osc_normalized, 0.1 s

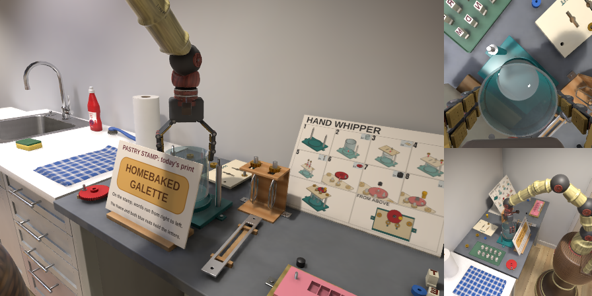R 649 19 145, -1 0 -100, 70 -71 0, 125. Base. Camera 75 -489 448, 78 53 -33, 57 -82 3

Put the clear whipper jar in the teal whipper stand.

[0.008, -0.012, -0.002, 0.000, 0.000, 0.000, -0.75, 0.000, 0.000, 0.000]
